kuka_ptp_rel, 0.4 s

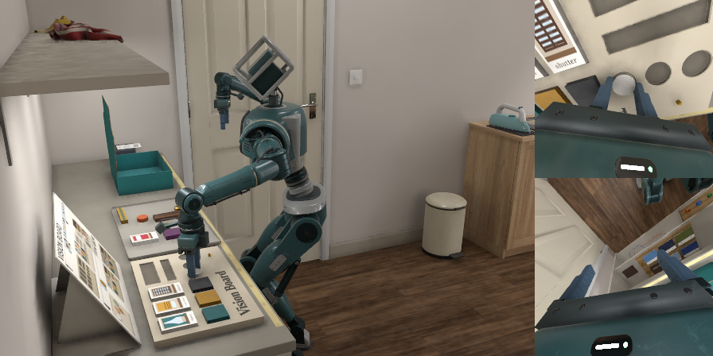R joints 125 88 -91 128 113 -115 45, 280 -360 204, 0 0 -100, 0 100 0, 110. L joints 68 106 -81 69 -81 81 -42, 215 729 38, -1 1 -100, -9 -100 -1, 37. Torso joints 327. Base. Camera -95 2038 767, 7 -94 -33, -100 -7 -2

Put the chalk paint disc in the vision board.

L: PTP_REL {A1 -0.01, A2 0.19, A3 -0.12, A4 0.38, A5 0.05, A6 -0.16, A7 0.17}
L: GRIP(52.3)
